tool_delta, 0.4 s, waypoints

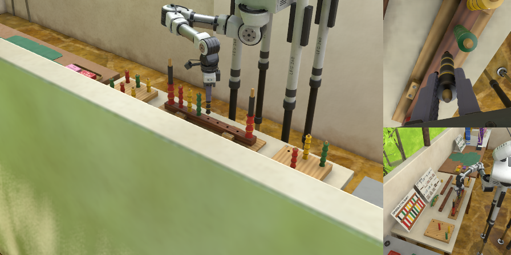R 68 986 1664, 0 100 0, -2 0 100, 20. Base. Camera 1139, 0 57 82, 100 0 0

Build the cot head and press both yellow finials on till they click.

R500499525500500500480 B500500500
